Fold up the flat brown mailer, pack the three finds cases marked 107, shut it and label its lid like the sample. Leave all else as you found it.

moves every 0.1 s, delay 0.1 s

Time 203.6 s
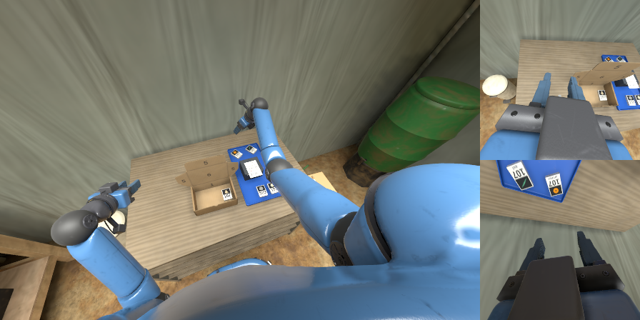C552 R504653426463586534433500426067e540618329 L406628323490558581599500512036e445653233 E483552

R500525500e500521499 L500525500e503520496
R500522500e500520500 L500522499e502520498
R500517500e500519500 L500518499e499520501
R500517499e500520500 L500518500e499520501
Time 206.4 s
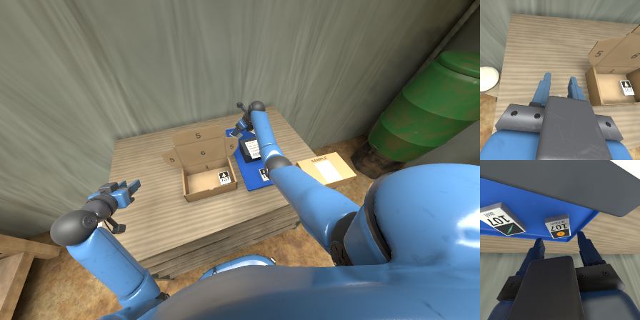C552 R501660429462587533434500425067e539615331 L406627323490558581599500512036e445653233 E483552

R493516506500500500500
R495510504
R497507502
R498504501
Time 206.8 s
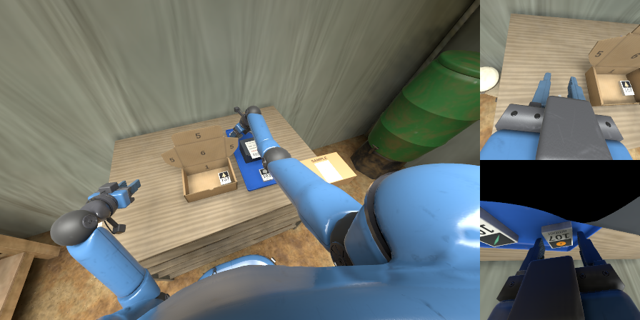C552 R498668432462587532435500424067e537609335 L406627323490558581599500512036e445653233 E483552

hold
hold
hold
R501499500500500500496
hold
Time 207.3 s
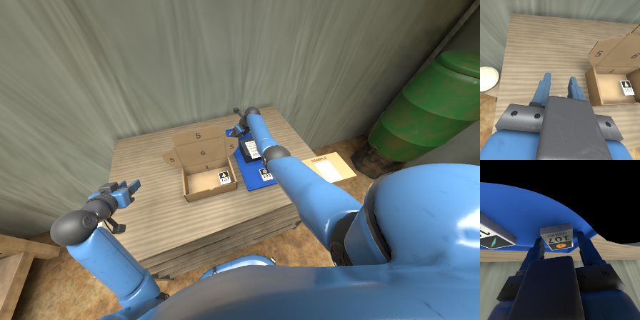C552 R497669432462587532435500424067e536608336 L406627323490558581599500512036e445653233 E483552

R500500500
hold
R500500500500500500496
hold
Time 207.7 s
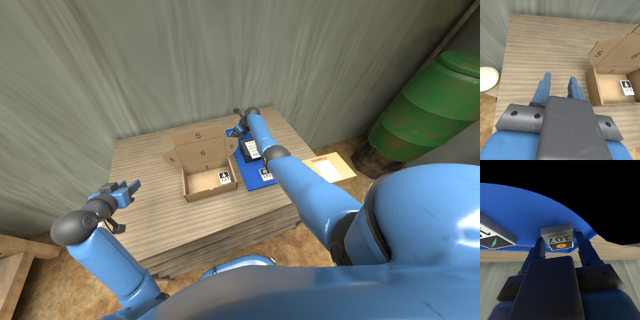C552 R498669432462587532435500424063e537607336 L406627323490558581599500512036e445653233 E483552

R500499500500500500496
hold
R500500500500500500496
hold
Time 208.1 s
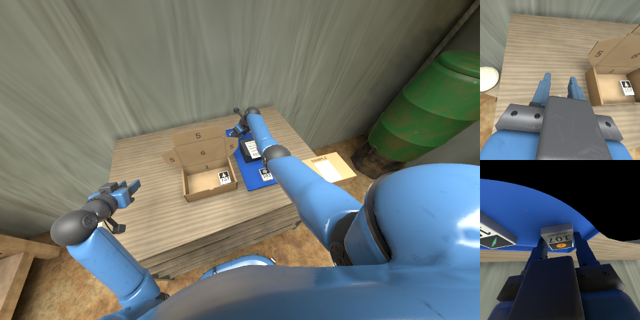C552 R498669432462587532435500424055e536607336 L406627323490558581599500512036e445653233 E483552

R500500500500500500496
hold
R500499499500500500496
hold
